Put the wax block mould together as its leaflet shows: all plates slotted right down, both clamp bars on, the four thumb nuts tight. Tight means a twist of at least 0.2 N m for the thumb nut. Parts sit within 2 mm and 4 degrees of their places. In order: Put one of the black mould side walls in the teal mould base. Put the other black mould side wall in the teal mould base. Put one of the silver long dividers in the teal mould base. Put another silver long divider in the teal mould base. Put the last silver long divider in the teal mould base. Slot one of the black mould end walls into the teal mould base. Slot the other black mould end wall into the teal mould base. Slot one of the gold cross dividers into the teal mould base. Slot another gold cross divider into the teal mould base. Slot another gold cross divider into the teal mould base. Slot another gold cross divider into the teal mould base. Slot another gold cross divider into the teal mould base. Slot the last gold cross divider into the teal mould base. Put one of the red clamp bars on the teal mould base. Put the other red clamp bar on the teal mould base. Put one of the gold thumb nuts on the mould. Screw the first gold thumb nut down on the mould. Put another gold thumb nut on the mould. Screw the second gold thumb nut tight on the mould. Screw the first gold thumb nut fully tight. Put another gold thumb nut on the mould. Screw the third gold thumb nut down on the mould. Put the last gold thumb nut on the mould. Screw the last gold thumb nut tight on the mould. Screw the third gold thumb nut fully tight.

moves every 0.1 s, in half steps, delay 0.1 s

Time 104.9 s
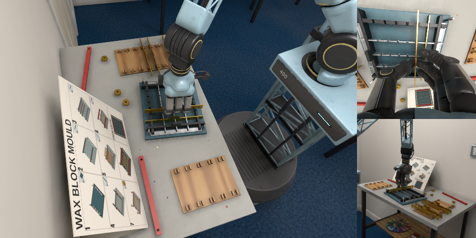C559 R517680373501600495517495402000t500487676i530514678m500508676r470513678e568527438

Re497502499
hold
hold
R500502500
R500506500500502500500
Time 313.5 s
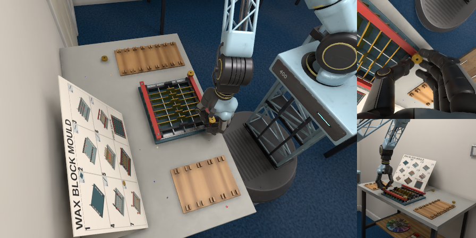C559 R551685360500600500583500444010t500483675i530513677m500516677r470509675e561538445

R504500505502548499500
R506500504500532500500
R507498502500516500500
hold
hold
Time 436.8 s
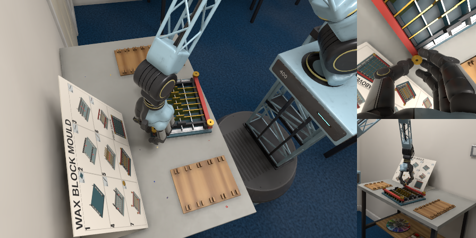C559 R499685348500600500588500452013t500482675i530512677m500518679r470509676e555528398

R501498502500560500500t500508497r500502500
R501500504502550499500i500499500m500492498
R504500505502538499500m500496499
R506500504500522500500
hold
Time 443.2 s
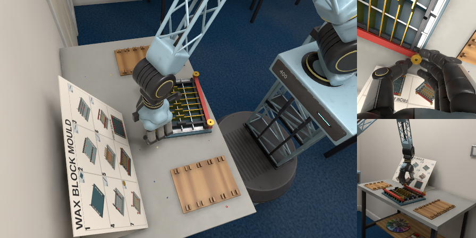C559 R498685349499600501557501418018t500478676i530515676m500518678r470513675e557526391

R508498497499416498500t500489500i500513502m500510500r500514502
R508498497500412500500t500490499
R507500496500412500500t500496500r500507501
R506500498500420500500
R504500501500450500500i500502500m500501500
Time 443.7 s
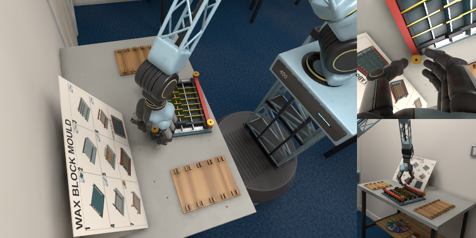C559 R500685348500600501598500481039t500467675i530528678m500529678r470528678e555529401

hold
Rt500501500
hold
Ri500499500m500499500r500498500
R498500501t500504500i500496500m500495500r500495500
R498502501t500508500i500492500m500492500r500492500
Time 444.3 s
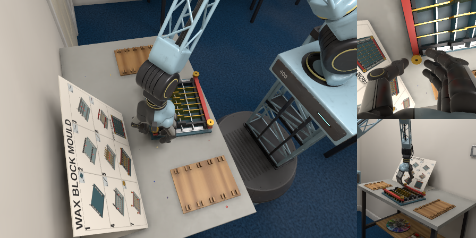C559 R501685348500600501600501496038t500468676i530529678m500529678r470529678e554530404

Rt500510500i500490500m500489500r500490500
R500502500t500511500i500489500m500489500r500490500
Rt500504500i500496500m500495500r500495500
Ri500496500m500501500r500496500
Rt500504499i500499500m500496499
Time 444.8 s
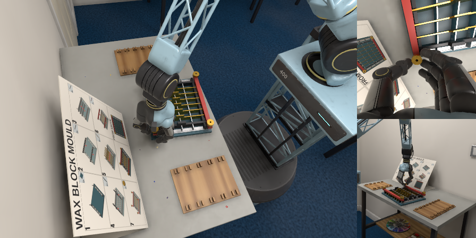C559 R500685348500600501600501496018t500478676i530517678m500519679r470516678e554530404

Rt500512495i500495498m500491497r500495498
R500500500t500519492i500492497m500487496r500492496
R500500500500502500500t500518492r500492496
R501498502500516500500t500517493i500495498m500486495r500495498
R499498503500532500500t500515494
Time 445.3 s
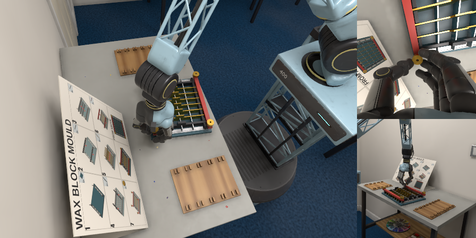C559 R500685348500600501600500494014t500482675i530513676m500519678r470508674e554530404

R499500503500548500500
R499500503500560500500t500513495m500487496r500500501
R499500503500566500500i500498500m500489497r500501501
R499500503501566502500t500512495i500500501
R501498502501564502500t500510496i500502501r500501500
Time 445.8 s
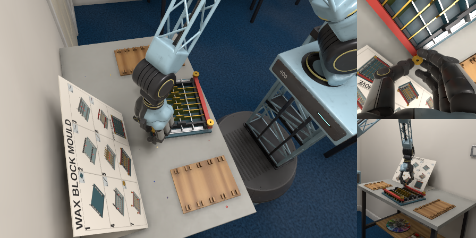C559 R499685349500600500585500447012t500483674i530509675m500518679r470507675e555528399

R500498500500560500500t500509497i500504501r500502501
R500500500500552500500t500508497i500506502r500502501
R501500497502540499500t500507497m500491497r500502501
R503498497502524499500i500507502
R502500495500510500500t500507497r500502500
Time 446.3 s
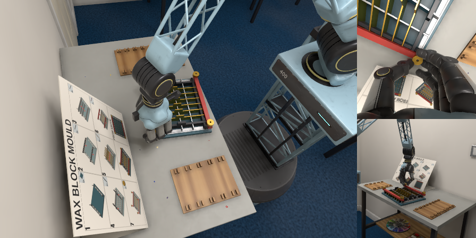C559 R498685350500600501555501416015t500482675i530508675m500520679r470509676e557526392

Ri500508502m500488495
Rm500487495r500501500
Rt500509497
Rr500499500
Rt500510496i500507503m500486495
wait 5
Rt500505499i500504502m500493498
Rt500501500i500501500m500499500
Rt500499500m500501500r500501500
hold
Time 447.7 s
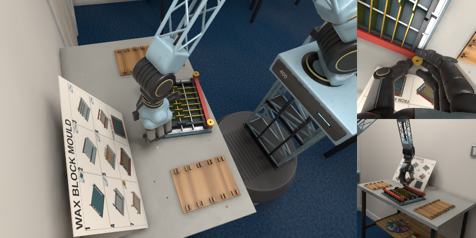C559 R498685350500600500553501415017t500480675i530506675m500521679r470510676e557526392

Rt500500499i500503500m500501499r500502500
Rt500500499i500504501m500501500r500502500
Rt500496499i500510501m500505499r500506500
Rt500491500i500516503m500508500r500513502
Rt500486501i500527504m500509500r500516502
Rt500489501i500522503m500505500r500513502
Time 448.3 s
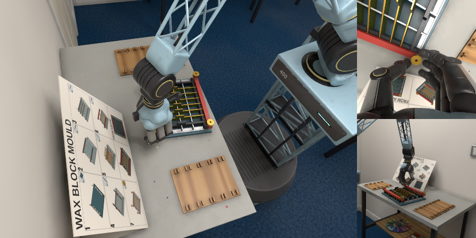C559 R498685349500600500553500415031t500473675i530517676m500527678r470519677e557526391

Rt500495500i500510501
Rt500501500i500501500r500504500
R501496502t500502500m500498500r500501500
R499480504t500501500i500501500m500499500r500499500
R499464511500498500500t500503499i500499500m500497499r500497499
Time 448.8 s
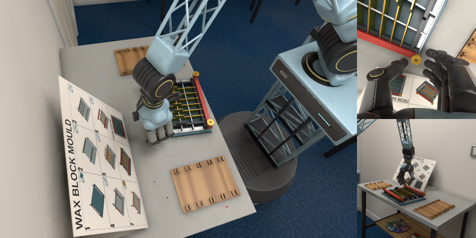C559 R498684349500600500552500415040t500467676i530531678m500530678r470529678e558526391

R496460537500488500500t500501500m500499500r500499500
R491470566500476500500i500499500m500499500
R484484594500470500500t500504500i500498500m500497500r500498500
R482494608499466498500t500500501i500499500m500500499r500501500
R482500614499464498500t500501500m500499500r500499500
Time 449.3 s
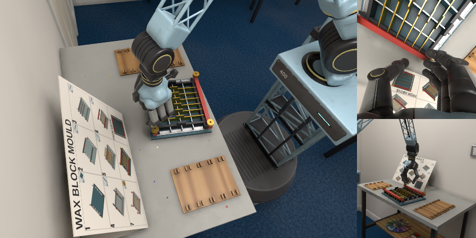C559 R496677365499600501567501426034t500470675i530530678m500527678r470527678e563521402

R483500616500464500500t500499500i500499500m500502500r500501500
R482500614500464500500
R483498611500466500500m500501500
R485500603500470500500
R488500587500472500500
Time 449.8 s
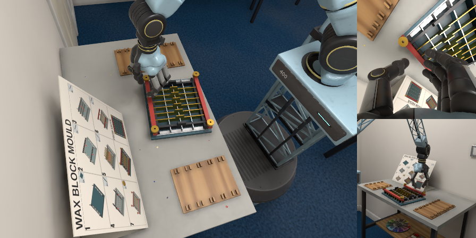C559 R492677396500600500587500452036t500469676i530529678m500529678r470528678e565523424

R492502556500480500500
R494502532501488502500
R497502516
R499504509
R500504506
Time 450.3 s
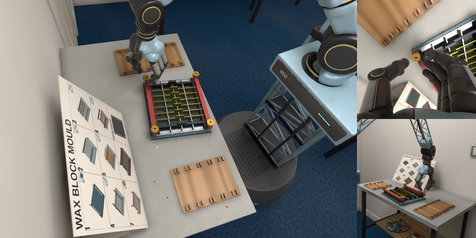C559 R490677407499600500593501464037t500469676i530529678m500529678r470528678e567526434

hold
R501500502
R500502500
hold
hold
R501512497
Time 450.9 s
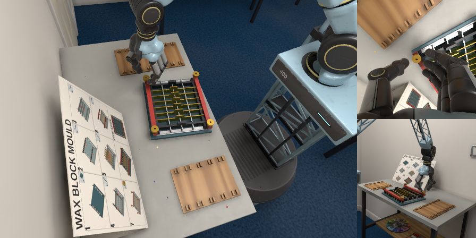C559 R490678408499600500593501464037t500469676i530529678m500529678r470528678e567526434

R499524498
R499530498
R499524498
R501512497
hold
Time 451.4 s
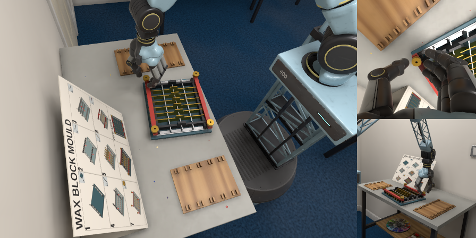C559 R490683407500600500593500464037t500469676i530529678m500529678r470528678e564529434

hold
R500500500
Rt500501500i500499500m500499500r500499500
Rt500504500i500496500m500495500r500495500
Ri500492500
Rt500504500i500496500m500495500r500496500
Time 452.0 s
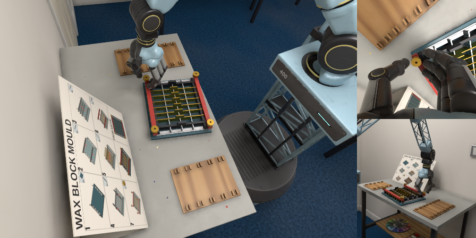C559 R490684407499600500593501464032t500471676i530527678m500526678r470526678e563529434

Rt500504500i500496500m500495500r500495500
Rt500504500i500496500m500496500
Rt500504500m500497500
Rt500502500i500501500m500499500r500500499
R500500500500506500500t500506498i500499499m500497499r500498499
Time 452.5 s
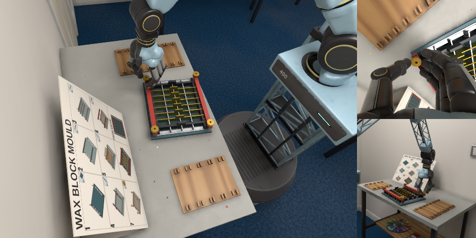C559 R490684407499600500593501464024t500475676i530520678m500522678r470520678e563529434

R500500500500540500500t500510496i500497499m500494498r500496499
R500500500500578500500t500511496i500496499r500496499
R501500497500598500500t500511496m500493498r500496499
R501500496500604500500i500498499
R497500492500606500500t500511496i500497499m500491497r500497499
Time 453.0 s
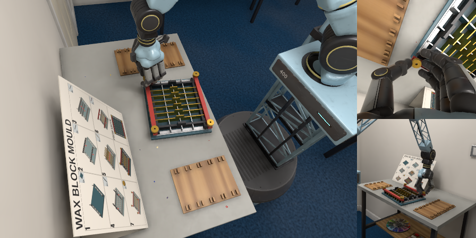C559 R491684408500600500559500419022t500478675i530517677m500523678r470516676e563527427

R490500491501608502500t500510497r500498500
R484498491501608504500m500491498r500499500
R478498493501608504500
R485500499501608502500t500503499r500499500
R484500503501606504500t500502500i500501501m500496499
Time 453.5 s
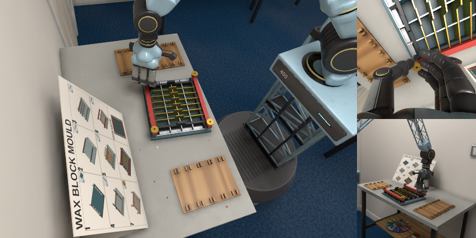C559 R492684407501600500466500406013t500483673i530515676m500519677r470515676e562524413

R485500505501606504500t500501500i500502501m500497499r500500501
R486500509503606501500t500500501i500502501r500501500
R491500511502606499500t500499501i500502501r500502501
R495500510503606501500i500502501m500495499
R499502509501606502500t500499500
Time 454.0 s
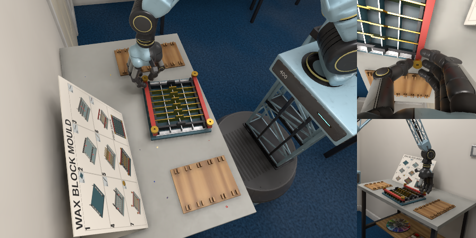C559 R490684407500600500403500476021t500480675i530517677m500524679r470516677e560523399

R501502502501606502500r500501500
R502500499500606500500i500501500
R501500497500604500500
R500500500502604499500t500502499
R500500500502604499500t500503499
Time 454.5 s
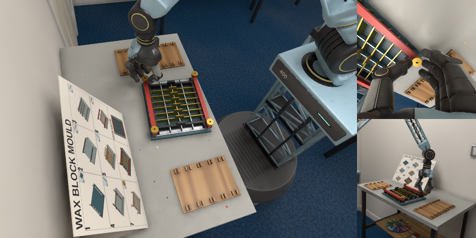C559 R490684408500600500426500567022t500478676i530518678m500523679r470518678e559524386

R499500498500604500500t500504499i500499500r500499500
R496500499501604502500
R496500501501604502500
R498500501502600499500
R498500501502566499500m500497499
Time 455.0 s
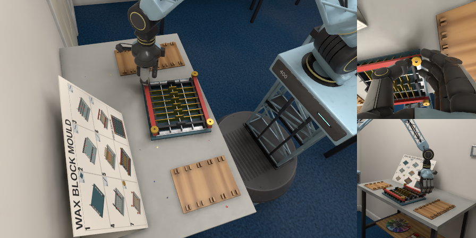C559 R490684407500600500514500599021t500477676i530518678m500521678r470517677e558528372

R497502503501526502500
R498502505501504502500t500503499i500501500m500498500r500501500
hold
Rt500503499m500499500
Rt500501500
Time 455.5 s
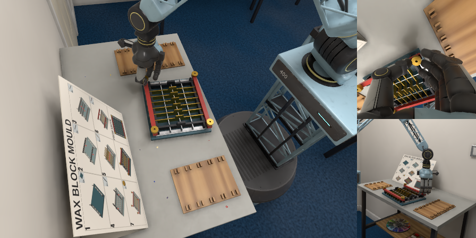C559 R490684407500600500534500594021t500477676i530518678m500521679r470517678e558530367

Rt500499500m500500499
Rm500501500
R498502505500494500500t500499500i500501500m500502500r500501500
R497502503500460500500t500499500
R497500503502420499500t500498500i500503500m500503500r500503500
R499500503502400499500t500494500i500507500m500506500r500508500
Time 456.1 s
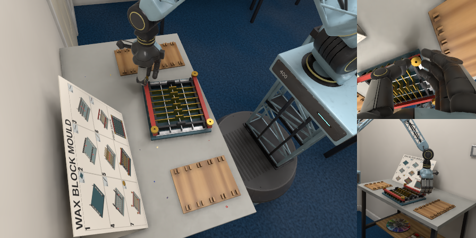C559 R490684407500600500515500599025t500474676i530519678m500522678r470518678e558529369

R500500500500396500500t500493500i500507501r500508501
R502500499500396500500
R500500500500396500500t500496499i500503500r500503500
R500500500500396500500r500502500
R500500500499396498500t500502500
